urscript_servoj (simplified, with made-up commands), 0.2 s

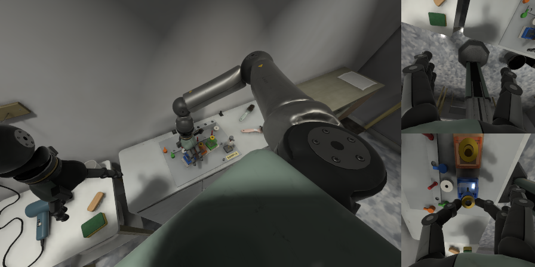R joints 86 45 -116 107 -63 -11 -32, 454 -240 119, -1 0 -100, -100 -3 1, 24, tips 0 -21 144, 23 81 144, 0 20 146, -23 77 146. L joints 122 33 -107 131 -73 21 -83, 391 124 381, 0 0 -100, 0 -100 0, 126, tips 0 76 145, 23 -74 147, 0 -74 147, -23 -74 147. Torso joints 881. Base. Head -39 53. Camera 113 -47 799, 46 -38 -80, -63 -78 0
right: servoj([1.4941, 0.7781, -2.0242, 1.8624, -1.1005, -0.1917, -0.5513])
right: rq_move(207)
right: set_thumb([0.000, -0.021, 0.144])
right: set_index([0.023, 0.081, 0.144])
right: set_middle([0.000, 0.020, 0.146])
right: set_ring([-0.023, 0.077, 0.146])
left: servoj([2.1338, 0.5827, -1.8678, 2.2910, -1.2789, 0.3643, -1.4483])
left: rq_move(0)
left: set_thumb([0.000, 0.076, 0.145])
left: set_index([0.023, -0.074, 0.147])
left: set_middle([0.000, -0.074, 0.147])
left: set_ring([-0.023, -0.074, 0.147])
set_torso([0.881])
set_base([0.000, 0.000, 0.0000])
set_head([-0.6796, 0.9264])

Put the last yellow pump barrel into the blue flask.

right: rq_move(200)
right: set_thumb([0.000, -0.024, 0.144])
right: set_middle([0.000, 0.023, 0.146])
set_base([0.000, 0.000, -0.0002])
